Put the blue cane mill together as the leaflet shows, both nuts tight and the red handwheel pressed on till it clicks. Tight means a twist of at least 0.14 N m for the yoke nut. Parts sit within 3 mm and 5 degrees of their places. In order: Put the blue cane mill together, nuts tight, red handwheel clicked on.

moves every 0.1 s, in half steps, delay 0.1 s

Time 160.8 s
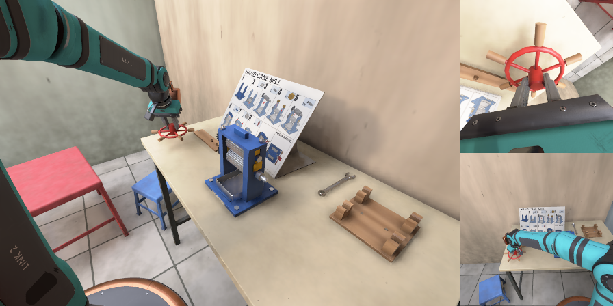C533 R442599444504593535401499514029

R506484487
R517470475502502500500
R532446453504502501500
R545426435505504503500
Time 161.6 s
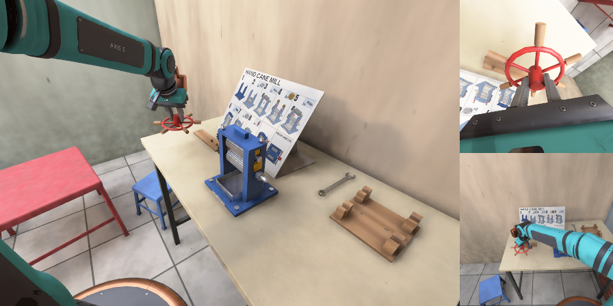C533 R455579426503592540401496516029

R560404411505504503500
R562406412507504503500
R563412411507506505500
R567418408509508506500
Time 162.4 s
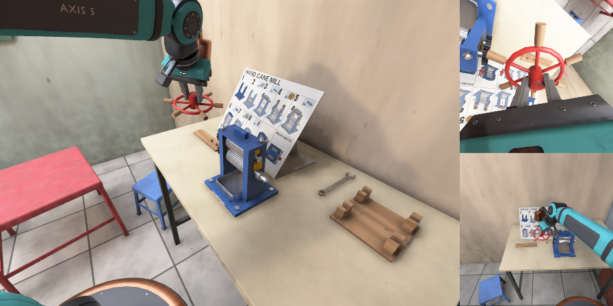C533 R480550391497585553405482524029

R574468408520514516500
R573476410521514517500
R573482413522514519500
R573490416521514521500
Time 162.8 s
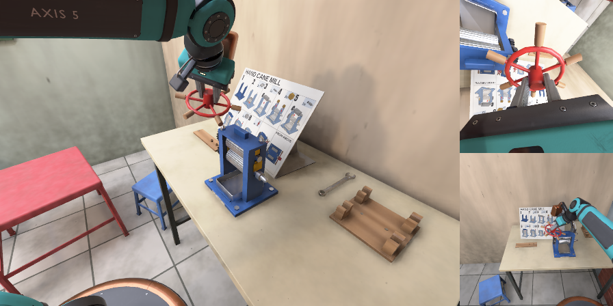C533 R492546377494577563409470528029

R572494415522514523500
R573496415523514524500
R576496413523514524500
R579496411524514526500
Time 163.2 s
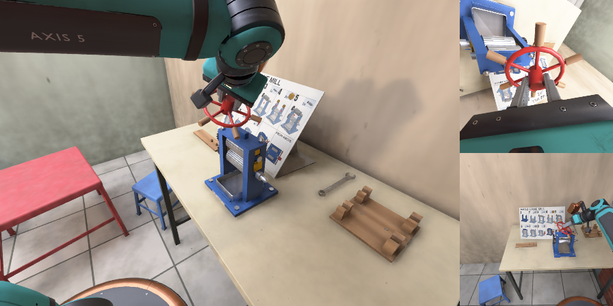C533 R507545360489564576418451530029

R582496404525512529500
R582502405527512533500
R580512412528512534500
R568530425529512536500
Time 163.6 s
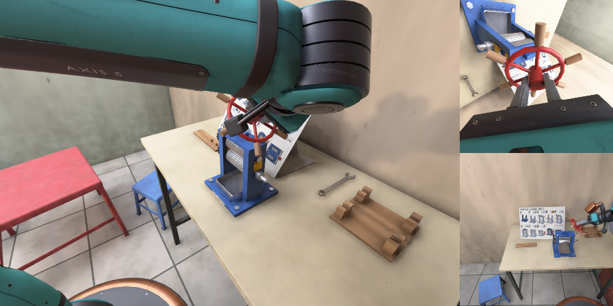C533 R519546345485550585430433527029

R555546438531510535500
R543566456531508537500
R534582470532506540500
R521600487531504542500
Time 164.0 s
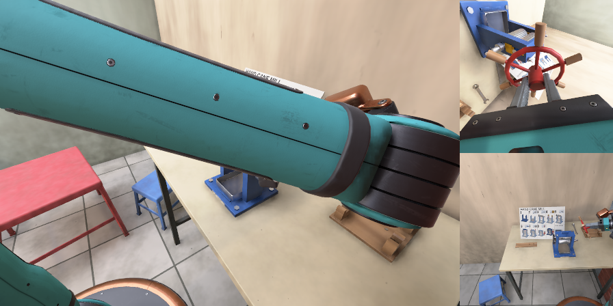C533 R529559336480526595452413514029

R510614499531504545500
R502620508530502544500
R498618513530500541500
R497600510525498534500
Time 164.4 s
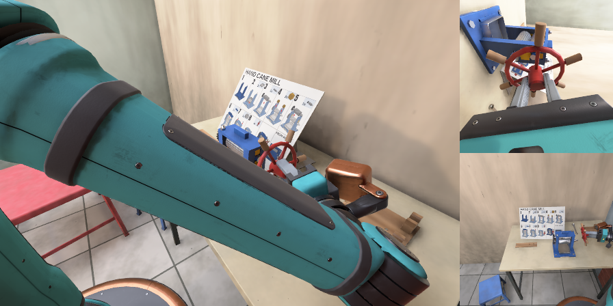C533 R530578337478504597474403498029

R498572508519498525500
R497540503510498515500
hold
hold
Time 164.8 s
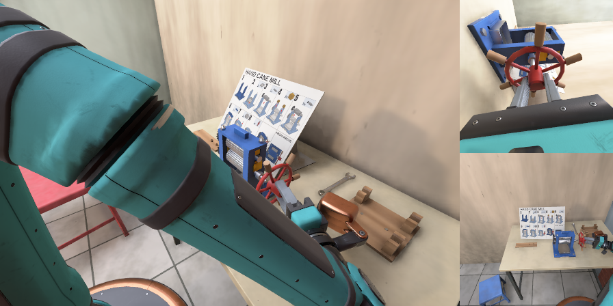C533 R530588338477493597486401490029

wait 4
R497498500
R496498502
hold
hold
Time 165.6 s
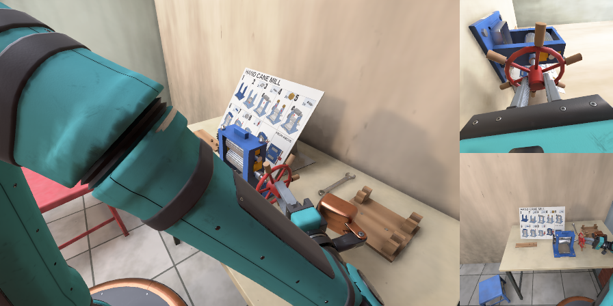C533 R530588338477493597486401490029

hold
R496496499
R495496504
R492498507
R490498510
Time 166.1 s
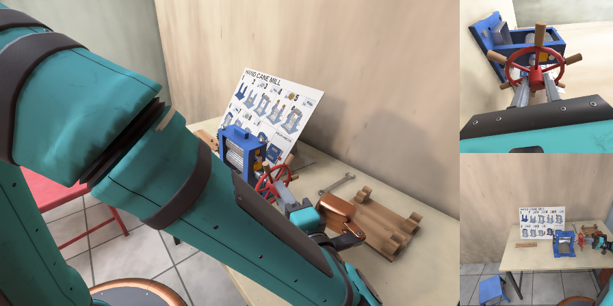C533 R529588339477493597486401490029

R489498512501502498500
R488498513
R488498513
R488498514
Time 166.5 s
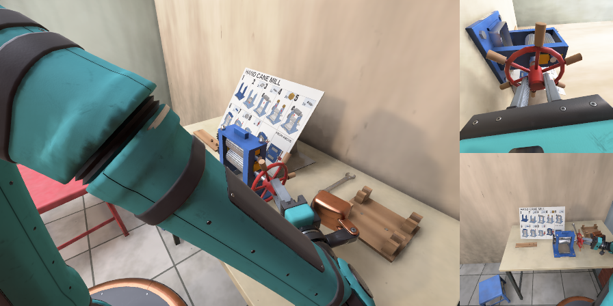C533 R528588341478493597485402490029

R487496515
R483496520
R484496518
R485496514
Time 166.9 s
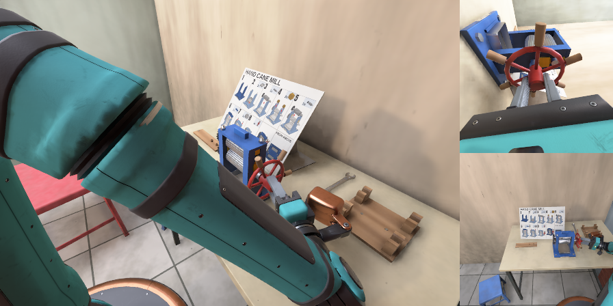C533 R525588345478493597485402490029

R489498509
R490498510
R489496512
hold
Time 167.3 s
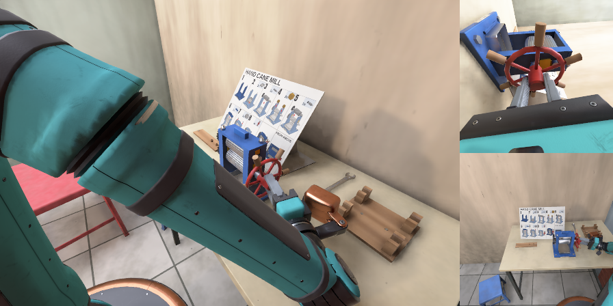C533 R525588345478493597486402490029

hold
R490496510
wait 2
R490496510
R492496509
R494496505
R496496502
